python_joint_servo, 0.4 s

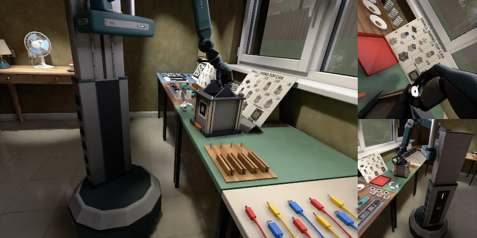R joints -53 62 103 -24 -21, 400 452 902, 21 -7 -97, 35 94 1, 17, tips 13 30 124, 24 64 125, 6 60 122. Torso joints 829. Base. Camera 959 -397 1095, -68 64 -36, 67 74 5
arm.servo_j([-0.923, 1.080, 1.795, -0.418, -0.365])
arm.gripper.move(0.017)
arm.move_thumb(0.013, 0.030, 0.124)
arm.move_index(0.024, 0.064, 0.125)
arm.move_middle(0.006, 0.060, 0.122)
torso.move(0.829)
base.move(0.000, 0.000, 0.000)

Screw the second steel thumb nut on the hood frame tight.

arm.servo_j([-0.887, 1.084, 1.790, -0.395, 0.183])
arm.gripper.move(0.000)
arm.move_thumb(0.019, 0.058, 0.113)
arm.move_index(0.022, 0.050, 0.120)
arm.move_middle(0.006, 0.052, 0.120)
